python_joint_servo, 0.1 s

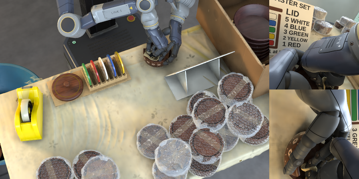R joints 9 61 -67 85 31 -94 11, 522 -23 29, 4 -47 -88, 75 60 -29, 0, tips 18 37 124, 24 47 125, 6 43 123, -10 43 55, -22 42 51. L joints -1 16 -3 97 47 -65 20, 519 6 42, -3 -83 -56, -100 5 -2, 96, tips 18 9 124, 27 -100 126, 2 -112 124, -13 -110 120, -28 -97 106. Torso joints 424. Camera 1364 -508 1408, -46 22 -86, 46 89 -2
right.servo_j([0.149, 1.062, -1.171, 1.477, 0.535, -1.648, 0.184])
right.gripper.move(0.000)
right.move_thumb(0.018, 0.037, 0.124)
right.move_index(0.024, 0.047, 0.125)
right.move_middle(0.006, 0.043, 0.123)
right.move_ring(-0.010, 0.043, 0.055)
right.move_little(-0.022, 0.042, 0.051)
left.servo_j([-0.013, 0.275, -0.054, 1.685, 0.813, -1.141, 0.345])
left.gripper.move(0.096)
left.move_thumb(0.018, 0.009, 0.124)
left.move_index(0.027, -0.100, 0.126)
left.move_middle(0.002, -0.112, 0.124)
left.move_ring(-0.013, -0.110, 0.120)
left.move_little(-0.028, -0.097, 0.106)
torso.move(0.424)

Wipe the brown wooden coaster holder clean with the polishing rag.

right.servo_j([0.227, 0.990, -1.254, 1.595, 0.336, -1.505, 0.276])
right.move_thumb(0.019, 0.069, 0.108)
right.move_index(0.018, 0.031, 0.116)
right.move_middle(0.004, 0.032, 0.116)
right.move_ring(-0.010, 0.044, 0.055)
right.move_little(-0.022, 0.042, 0.050)
left.servo_j([-0.017, 0.277, -0.059, 1.676, 0.792, -1.152, 0.357])
left.gripper.move(0.084)
left.move_thumb(0.016, -0.030, 0.127)
left.move_index(0.021, -0.083, 0.129)
left.move_middle(0.004, -0.093, 0.126)
left.move_ring(-0.012, -0.105, 0.121)
left.move_little(-0.028, -0.097, 0.107)
